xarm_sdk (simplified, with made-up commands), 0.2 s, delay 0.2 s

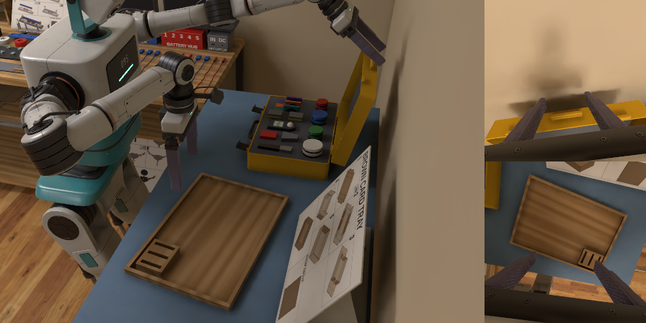R 372 -236 218, 0 0 -100, 0 -100 0, 128. L 826 219 344, 76 -5 -65, -6 -100 0, 86. Base. Camera 676 -1125 934, -14 79 -60, 98 18 0
right.set_servo_cartesian([372.4, -236.1, 218.3, 180.0, 0.0, -0.1])
right.set_gripper_position(850)
left.set_servo_cartesian([825.6, 219.4, 344.3, 179.8, -49.5, -3.3])
left.set_gripper_position(569)
base.move(0.0, 0.0, 0.0)

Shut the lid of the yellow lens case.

right.set_servo_cartesian([372.1, -236.0, 218.4, 180.1, 0.0, -0.1])
left.set_servo_cartesian([833.6, 219.8, 337.3, 180.0, -49.8, -3.4])
base.move(-0.1, 0.0, 0.0)
